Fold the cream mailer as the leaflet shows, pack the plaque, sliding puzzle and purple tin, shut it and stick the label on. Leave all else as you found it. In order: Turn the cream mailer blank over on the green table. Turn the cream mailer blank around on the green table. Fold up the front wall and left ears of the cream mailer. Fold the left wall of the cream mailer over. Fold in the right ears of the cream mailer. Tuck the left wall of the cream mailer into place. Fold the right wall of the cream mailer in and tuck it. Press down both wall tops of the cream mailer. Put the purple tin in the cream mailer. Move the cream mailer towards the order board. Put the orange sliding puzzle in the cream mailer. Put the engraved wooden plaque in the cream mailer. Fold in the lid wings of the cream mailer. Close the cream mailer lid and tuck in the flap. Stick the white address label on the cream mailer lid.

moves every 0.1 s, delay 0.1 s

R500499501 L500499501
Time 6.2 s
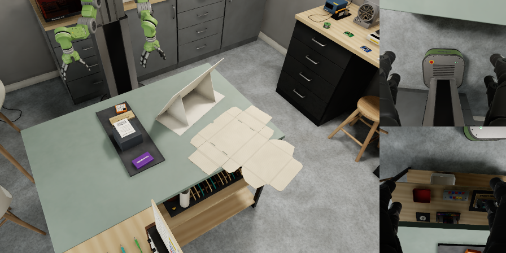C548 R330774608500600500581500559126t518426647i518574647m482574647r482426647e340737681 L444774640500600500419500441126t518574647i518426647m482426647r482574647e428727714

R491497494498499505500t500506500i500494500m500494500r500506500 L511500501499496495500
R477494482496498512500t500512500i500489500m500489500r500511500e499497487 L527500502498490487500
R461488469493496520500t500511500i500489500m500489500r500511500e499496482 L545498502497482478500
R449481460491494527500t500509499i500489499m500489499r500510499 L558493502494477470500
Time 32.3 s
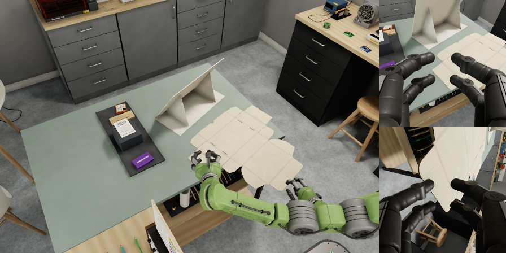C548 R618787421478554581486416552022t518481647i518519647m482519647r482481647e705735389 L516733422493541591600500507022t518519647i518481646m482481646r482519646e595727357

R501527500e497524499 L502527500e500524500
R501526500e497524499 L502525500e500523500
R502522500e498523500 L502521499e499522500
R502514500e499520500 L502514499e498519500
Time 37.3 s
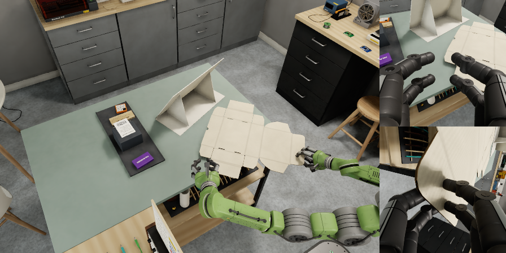C548 R646798474446555564464416541000t519493646i518507646m482508646r482494646e747754397 L516747422494540591600500507022t518519647i518481646m482481646r482519646e594742357

R526501539499486500500e492503501 Le500499500
R524501539499485500500
R523500538499485500500
R522500538499485499500
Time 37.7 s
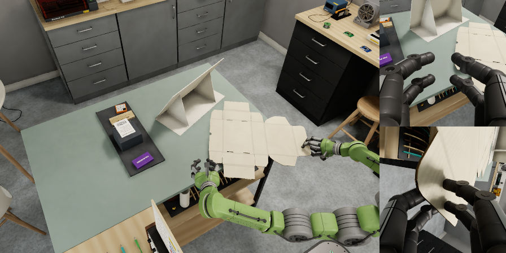C548 R656798490434554552457416533000t519493646i518507646m482508646r482494646e745755397 L516747422493540591600500507022t518519647i518481646m482481646r482519646e594741357

R520499539498486499500
R518499540498486499500
R516500541499487499500
R515500542499488499500
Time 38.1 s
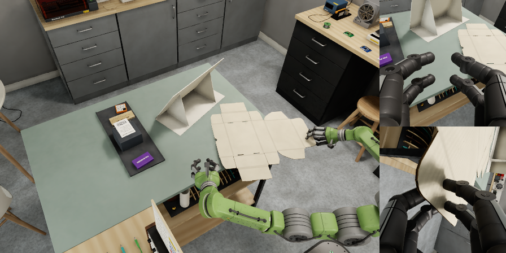C548 R664798506424554537452416523000t519493646i518507646m482508646r482494646e739758411 L516747422493540591600500507022t518519647i518481646m482481646r482519646e595741357

R515500542499488499500
R516499541499488499500
R517499541499489498500
R517499540499490498500
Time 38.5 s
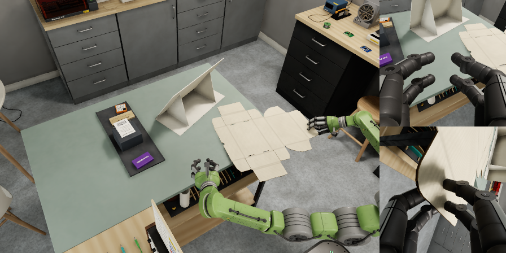C548 R671798523418553522449415514000t519493646i518507646m482508646r482494646e737755433 L516747422493541591600500507022t518519647i518481646m482481646r482519646e595741357

R518499536499490498500
R515498526499493498500
R508497512500497498500
hold
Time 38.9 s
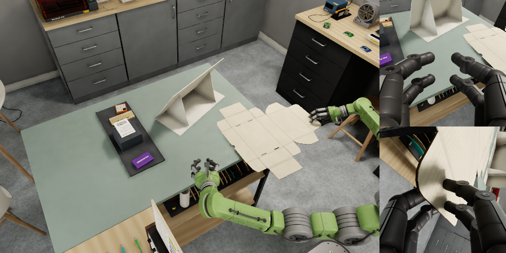C548 R677798537416553510447415507000t519493646i518507646m482508646r482494646e738747455 L516747423493541591600500507022t518519647i518481646m482481646r482519646e595741357

hold
hold
hold
R501500501
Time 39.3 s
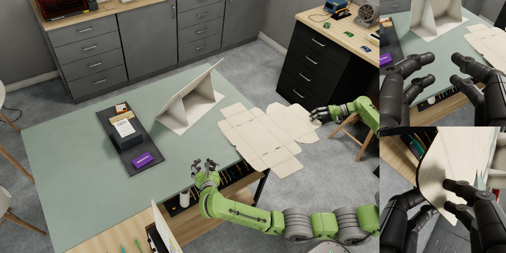C548 R678798537416554510447416506000t519493646i518507646m482508646r482494646e738746456 L516747422493540591600500507022t518519647i518481646m482481646r482519646e595741356

R500500501 L501500501
hold
L501499500
Rt500524486i500464475m500463475r500535474
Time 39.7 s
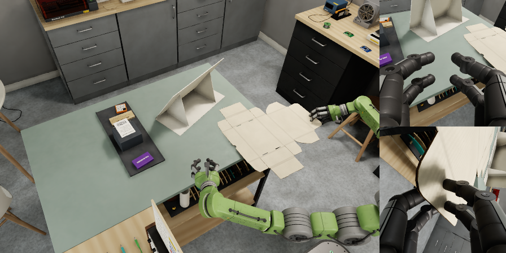C548 R678798537416554510447416506000t519493646i518507646m482508646r482494646e738746456 L516747423493540591600500507022t518519647i518481646m482481646r482519646e595741357

hold
R501500501499500499500
R504500506499498499500
R507501511499497499500t500518490i500472483m500471483r500528482
R506503509t500506497i500489495m500489495r500510495
